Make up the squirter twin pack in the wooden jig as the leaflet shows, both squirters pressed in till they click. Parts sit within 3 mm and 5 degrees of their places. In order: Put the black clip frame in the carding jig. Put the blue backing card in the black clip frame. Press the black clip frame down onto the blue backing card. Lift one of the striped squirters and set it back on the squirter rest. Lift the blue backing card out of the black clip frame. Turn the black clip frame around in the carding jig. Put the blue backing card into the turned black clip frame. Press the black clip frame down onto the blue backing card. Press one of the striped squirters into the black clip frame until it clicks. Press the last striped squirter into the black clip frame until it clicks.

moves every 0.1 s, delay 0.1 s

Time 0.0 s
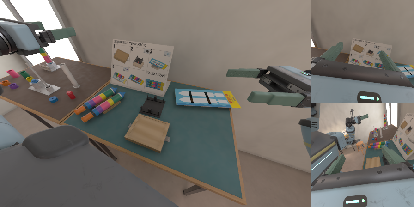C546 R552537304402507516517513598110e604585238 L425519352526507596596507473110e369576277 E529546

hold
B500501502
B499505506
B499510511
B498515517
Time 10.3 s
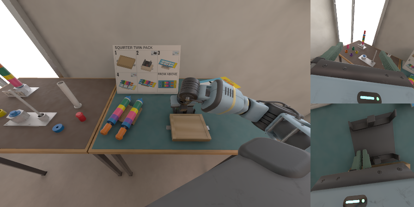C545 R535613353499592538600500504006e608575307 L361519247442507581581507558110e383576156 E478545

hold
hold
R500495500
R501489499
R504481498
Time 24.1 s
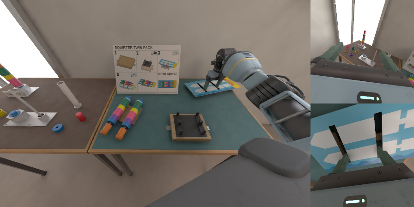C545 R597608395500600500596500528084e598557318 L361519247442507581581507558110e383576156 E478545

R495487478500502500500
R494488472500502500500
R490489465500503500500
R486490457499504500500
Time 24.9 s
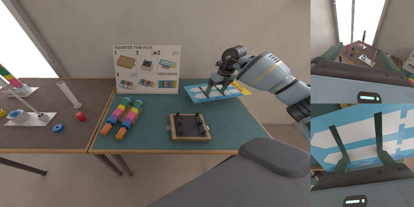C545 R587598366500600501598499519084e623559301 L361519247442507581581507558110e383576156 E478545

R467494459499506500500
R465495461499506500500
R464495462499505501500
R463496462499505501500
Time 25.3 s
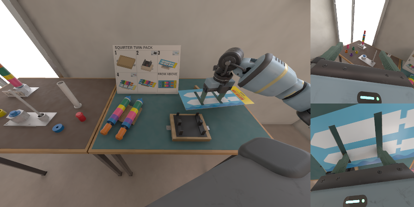C545 R573595349501600501599499510084e627558297 L361519247442507581581507558110e383576156 E478545

R462497462500505500500e492503507
R462498463500504500500e490505509
R464499462500504500500e488502511
R465502461499504500500e488502512
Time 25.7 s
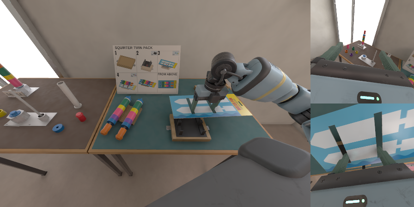C545 R557594333501600501600499504084e625560300 L361519247442507581581507558110e383576156 E478545

R469504463499503501500e487504511
R474507467499502501500e487503510
R483509477e490501507
R492510489e497502502
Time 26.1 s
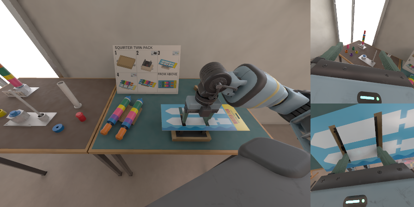C545 R545597318500600500600500500084e619561304 L361519247442507581581507558110e383576156 E478545

R498507497500500500500
R500504500
hold
hold
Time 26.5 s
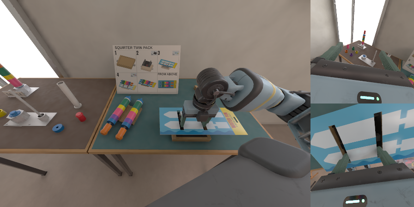C545 R544599316500600500600500499084e618562305 L361519247442507581581507558110e383576156 E478545

hold
R500503500
R500506500
R500507500
R500506500
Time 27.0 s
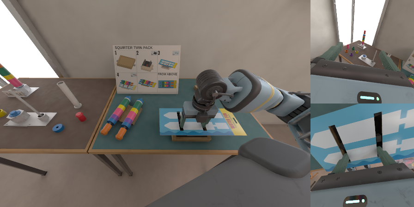C545 R544601316500600500600500499084e618562305 L361519247442507581581507558110e383576156 E478545

R500504500
R500503500
R500502500
hold
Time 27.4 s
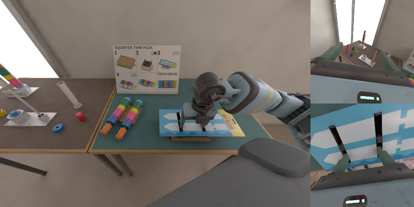C545 R544603316500600500600500499084e618563304 L361519247442507581581507558110e383576156 E478545

hold
R500500500
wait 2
R500506500
R500512500
R500514500
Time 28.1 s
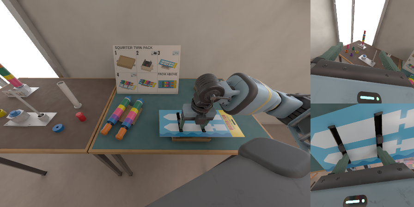C545 R544605316500600500600500499084e619563304 L361519247442507581581507558110e383576156 E478545

R500512500
R500507500
hold
hold
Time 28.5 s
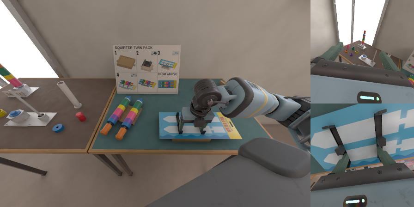C545 R544608316500600500600500499084e619565303 L361519247442507581581507558110e383576156 E478545

R500502500500500500506
hold
hold
hold
R500494500
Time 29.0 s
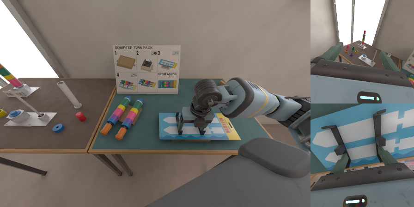C545 R544609316499600500600501499090e619565303 L361519247442507581581507558110e383576157 E478545

R499486500
R496478502500501499500
R490474504501501499497e486492513
R475476509504502499500e472487523
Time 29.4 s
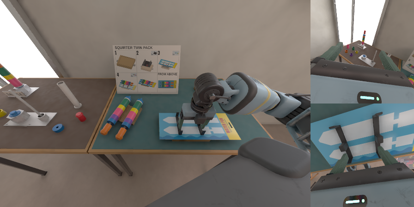C545 R543602317500600500600500499090e618564305 L361519247442507581581507558110e383576156 E478545

R461483514506504499500e461483529
R453489518507505498497e455480530
R452493519508506498500e453476527
R452497519509506499497e452483521
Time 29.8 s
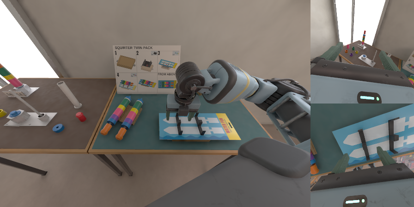C545 R526595323503600509600498493084e603557316 L361519247442507581581507558110e383576156 E478545

R452498519510506499500e451483517
R452499519510506499497e450486513
R452501518510506499500e449493509
R452501518509506499497e449497505
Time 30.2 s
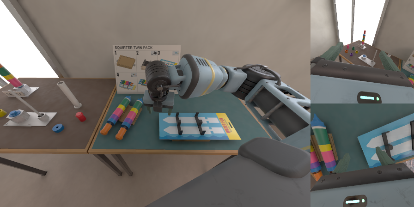C545 R508594330506598520599497484078e581549323 L361519247442507581581507558110e383576156 E478545

R452502518509506499500
R452502518509505500497
R453503517508505500500
R459506515506504500497
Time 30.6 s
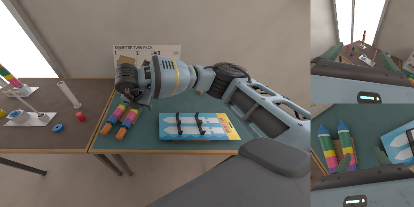C545 R485595339510594534597499474072e559548324 L361519247442507581581507558110e383576156 E478545

R468509512505502500500
R483512507503501500497
R495511502
R500508500500500501497
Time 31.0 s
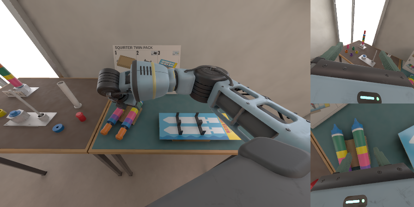C545 R474599343512591538596499471066e544549321 L361519247442507581581507558110e383576156 E478545

hold
R500501500500500500497
hold
hold
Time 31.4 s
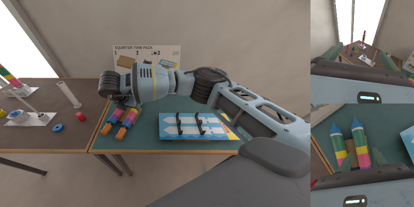C545 R474600343512591539596500471060e544550321 L361519247442507581581507558110e383576156 E478545

R498506501500500501500
R496512502500500503490
R497519502
R499522501
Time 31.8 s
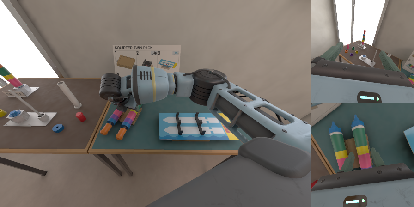C545 R472603343510592539596502471050e544552321 L361519247442507581581507558110e383576156 E478545

R500520500
R500515500
R500508500
hold
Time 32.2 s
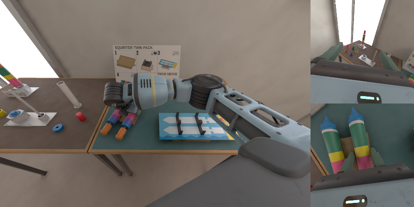C545 R472611343510592539596502470050e544556321 L361519247442507581581507558110e383576156 E478545

hold
R500500500500500500460
R500500500500500500460
R500500500500500500460
R500500500500500500490
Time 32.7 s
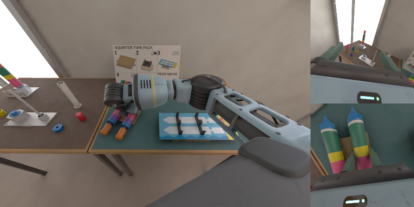C545 R472611343510592539596503470040e544556321 L361519247442507581581507558110e383576156 E478545

R500500500500500500490
R500500500500500500490
hold
hold
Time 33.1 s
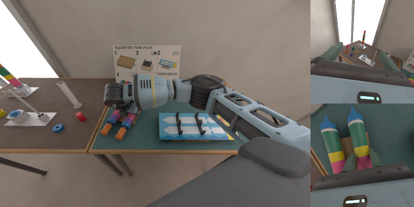C545 R472611343510592539596503470039e544556321 L361519247442507581581507558110e383576156 E478545

hold
hold
R501492500
R503483499500498500500
R513477498500492500500
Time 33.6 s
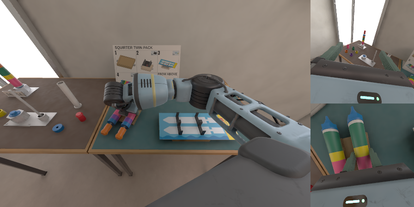C545 R473609343509592539596503471039e544556321 L361519247442507581581507558110e383576156 E478545

R524476497500486500500
R529479497500482500500
R528483496500481499500e540487506
R526487496500481499500e538490503
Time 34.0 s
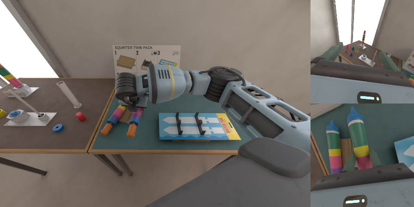C545 R482600342501591540600503492039e557551324 L361519247442507581581507558110e383576156 E478545

R524489496500481500500e538492501
R523491496499481500500e536494499
R523492496499481499500e536496497
R521491497500481500500e535495496
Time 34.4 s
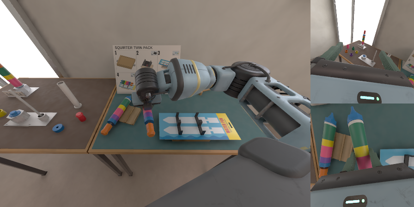C545 R493596340490591539598502521039e573547325 L361519247442507581581507558110e383576156 E478545

R521493496500481500500e535495494
R521494496500481500500
R521493496500481500500
R521496496499481499500
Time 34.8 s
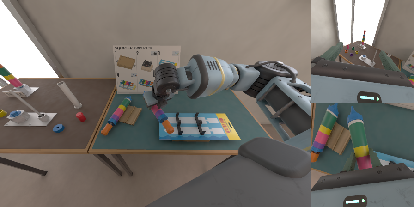C545 R502593339479591535588502548039e588546322 L361520247442507581581507558110e383577156 E478545

R521495496500481499500
R521496496500481500500
R522497495500481500500
R522498496500481500500
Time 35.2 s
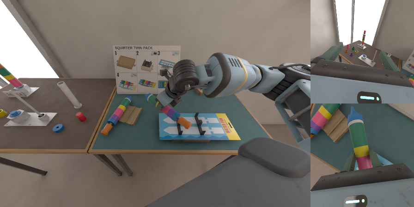C545 R511591337471591528571501571039e602546317 L361520247442507581581507558110e383577156 E478545

R522498495500481500500
R524499495500481500500
R525499495500481500500
R525500495499481500500
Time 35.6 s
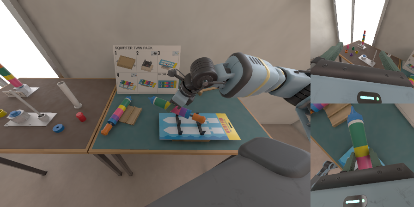C545 R521591335464591519548500588039e615546310 L361520247442507581581507558110e383577156 E478545

R527501495500480499500
R529502495500480499500
R530503494500481500500
R530505494500482500500
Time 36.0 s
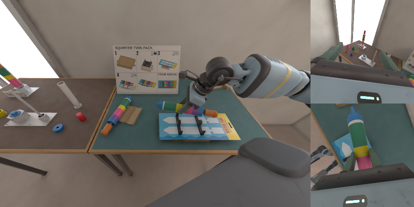C545 R533591333461592508521500598039e625546301 L361520247442507581581507558110e383577156 E478545

R528508494500484500500
R520510496500489499500
R510510498500495499500
R503507500
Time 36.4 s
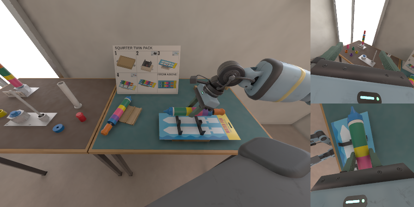C545 R543595331460592501501500600039e632546294 L361520247442507581581507558110e383577156 E478545

R501503500
hold
R500500500
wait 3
R499504500499500500500
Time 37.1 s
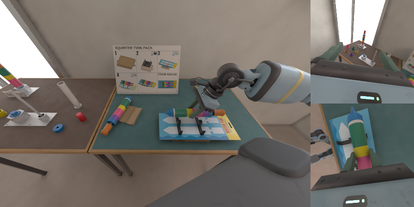C545 R544596331460592501501500600039e633546293 L361520247442507581581507558110e383577156 E478545

R499509500
R499514500499500500500
R500516500
R500516499
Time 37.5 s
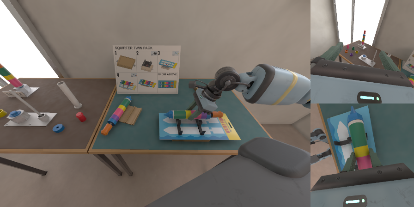C545 R543601331460592499501501600039e632547294 L361520247442507581581507558110e383577156 E478545

R500514500
R500512500
R501510500
R501514499
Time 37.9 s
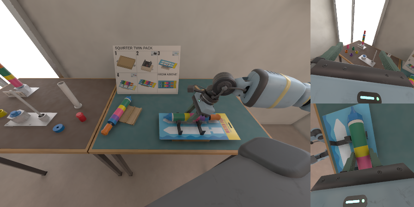C545 R543605331460592500501501600039e632549294 L361520247442507581581507558110e383577157 E478545

R501516499
R501517499
hold
hold
R501509500499500499500
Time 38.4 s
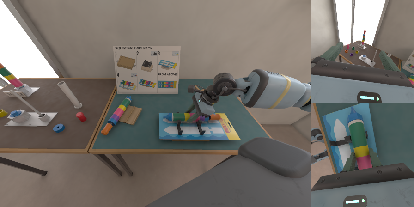C545 R543605332459591501501500600039e632549294 L361520247442507581581507558110e384577157 E478545

R500503500500500500500
R500502500
hold
hold
hold
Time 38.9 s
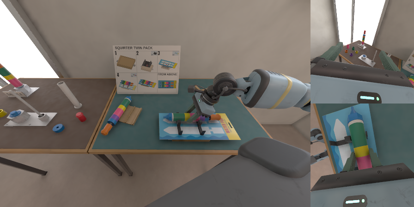C545 R543605331459591501501500600039e632549294 L361520247442507581581507558110e383577157 E478545

R500499500
R500497500
hold
hold
hold
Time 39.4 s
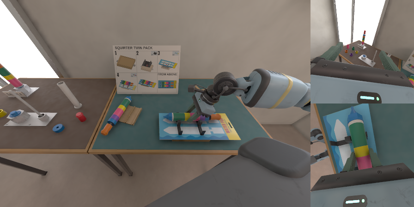C545 R543604331459591500501500600039e632548293 L361520247442507581581507558110e383577156 E478545

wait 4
R500495500
R500490500
R500485500e501493500
R500482500
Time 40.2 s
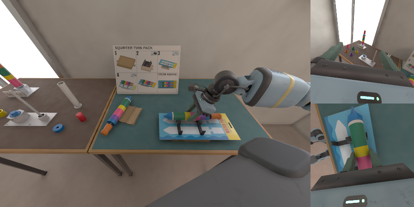C545 R543602331459591501501500600039e632548293 L361520247442507581581507558110e383577156 E478545

R500484500
R500490500
R500495500
hold
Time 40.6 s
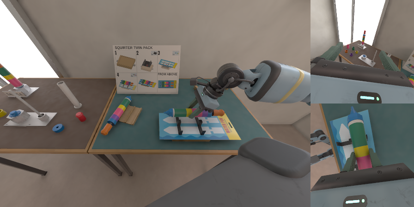C545 R543596331459591501501500600039e633546293 L361519247442507581581507558110e383576156 E478545

hold
hold
hold
R500506500499500500500
R501512500498500499500
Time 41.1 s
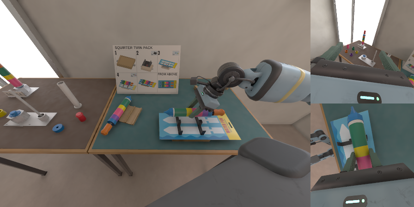C545 R543596331459591500501500600039e633545293 L361519247442507581581507558110e383576156 E478545

R501518499
R501520499
R500518500
R500514500
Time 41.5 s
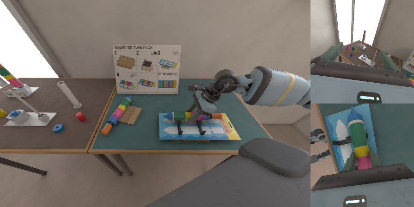C545 R543603330460592499501502600039e632547294 L361519247442507581581507558110e383576156 E478545

R500512500
R501516499
R501520499
R501523499
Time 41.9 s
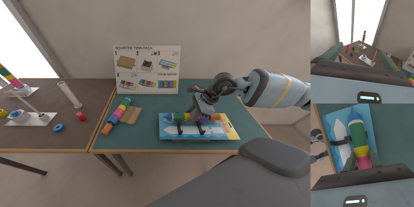C545 R543605332459591500501500600039e632548295 L361520247442507581581507558110e383576157 E478545

R502524499
hold
hold
R501513500499500498500
